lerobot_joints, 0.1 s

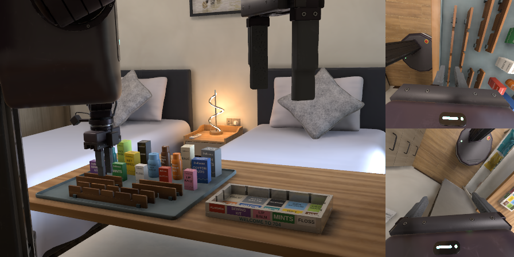R joints 25 134 -14 135 -71 39 126, 290 -384 404, 0 0 -100, 0 100 0, 110. L joints 46 122 -115 135 -25 -19 46, 90 409 104, 0 0 -100, 62 79 0, 24. Torso joints 879. Base. Camera 105 -828 448, 19 96 -19, 98 -20 -4
{"right_j1.pos": 25.3, "right_j2.pos": 134.0, "right_j3.pos": -14.1, "right_j4.pos": 134.7, "right_j5.pos": -70.6, "right_j6.pos": 39.0, "right_j7.pos": 126.0, "right_grip.pos": 100, "left_j1.pos": 45.9, "left_j2.pos": 122.3, "left_j3.pos": -115.2, "left_j4.pos": 135.0, "left_j5.pos": -25.0, "left_j6.pos": -19.2, "left_j7.pos": 46.2, "left_grip.pos": 22, "t1.pos": 878.7, "forward.pos": 0.0, "left.pos": 0.0, "turn_left.pos": 0.0}

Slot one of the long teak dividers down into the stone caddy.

{"right_j1.pos": 25.2, "right_j2.pos": 134.0, "right_j3.pos": -13.9, "right_j4.pos": 134.7, "right_j5.pos": -70.6, "right_j6.pos": 39.0, "right_j7.pos": 126.1, "right_grip.pos": 100, "left_j1.pos": 46.4, "left_j2.pos": 117.2, "left_j3.pos": -118.2, "left_j4.pos": 131.8, "left_j5.pos": -21.7, "left_j6.pos": -20.6, "left_j7.pos": 46.4, "left_grip.pos": 22, "t1.pos": 878.7, "forward.pos": -0.1, "left.pos": 0.1, "turn_left.pos": 0.0}
